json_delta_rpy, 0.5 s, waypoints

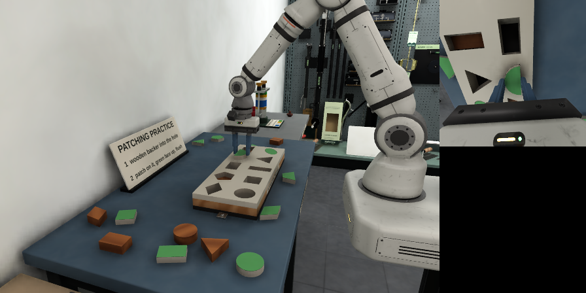R 506 -119 69, 0 0 -100, 100 -6 0, 33. Base. Camera 294 863 420, 27 -91 -32, -96 -28 -1

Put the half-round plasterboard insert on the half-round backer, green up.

{"arm": {"position": {"x": 0.2, "y": 0.1, "z": -7.6}, "rotation": {"roll": 0.0, "pitch": -0.1, "yaw": 0.0}, "grip": 0.27}, "base": {"forward": 0.2, "left": 0.0, "turn_left": 0.0}}
